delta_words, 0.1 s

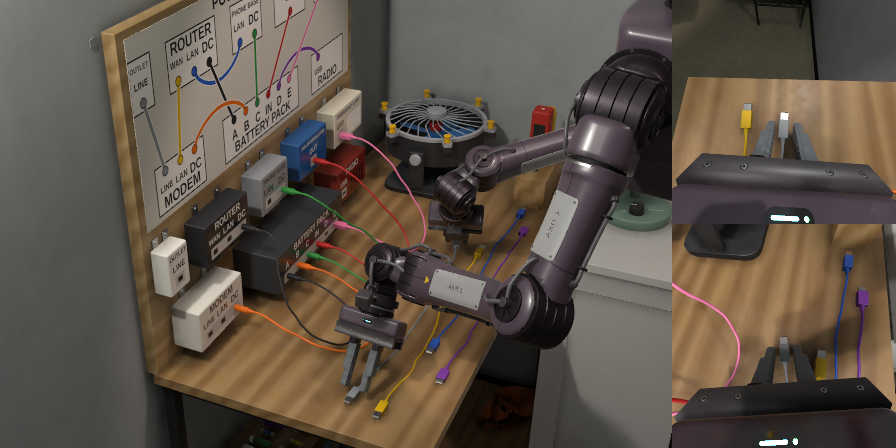R 249 1056 1749, 12 82 56, 98 0 -20, 25. L 25 1056 1271, -28 82 -51, -87 0 49, 25. Base. Camera 1085, 0 50 86, 100 1 0

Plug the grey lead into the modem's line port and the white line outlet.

R down 11 tipaway 0 L down 11 tipaway 0 B500500500
